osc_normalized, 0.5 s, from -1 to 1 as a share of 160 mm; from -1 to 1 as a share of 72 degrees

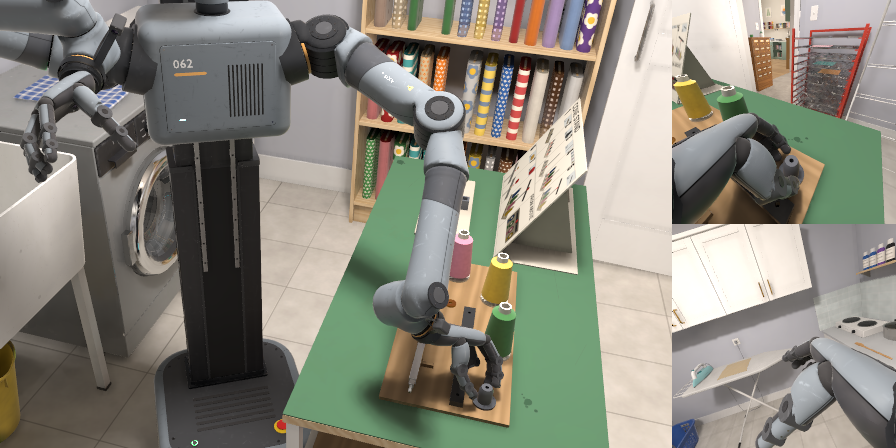R 494 -224 491, 75 37 -55, 52 -85 14, 96, tips 17 -13 122, 29 106 123, 6 107 125, -18 107 121. L 632 372 40, 53 20 -82, 35 -94 0, 33, tips 17 -22 123, 26 -72 125, 6 -71 125, -13 -40 66. Base. Camera 1367 -145 916, -80 25 -54, 27 96 4

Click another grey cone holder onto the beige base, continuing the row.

[0.000, 0.000, 0.000, 0.000, 0.000, 0.000, -1.00, 0.000, 0.000, 0.000, 0.000, 0.000, 0.000, 0.000, 0.000, 0.000, 0.000, 0.000, 0.000, 0.034, 0.012, -0.034, 0.001, 0.002, 0.002, 0.92, 0.005, -0.035, -0.008, 0.000, 0.041, -0.008, 0.000, 0.034, -0.010, 0.000, 0.000, 0.000, 0.000, 0.000, 0.000]
